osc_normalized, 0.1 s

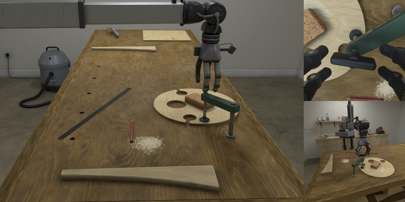R 720 786 157, 0 0 -100, 77 -64 0, 71, tips 18 -44 147, 18 43 147, -18 44 147, -18 -44 147. Camera 1294 -129 559, -62 67 -41, 73 68 1

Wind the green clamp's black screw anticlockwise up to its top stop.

[0.000, 0.000, 0.000, 0.003, 0.001, -0.355, -0.13, 0.000, 0.000, 0.000, 0.000, 0.000, 0.000, 0.000, 0.000, 0.000, 0.000, 0.000, 0.000]
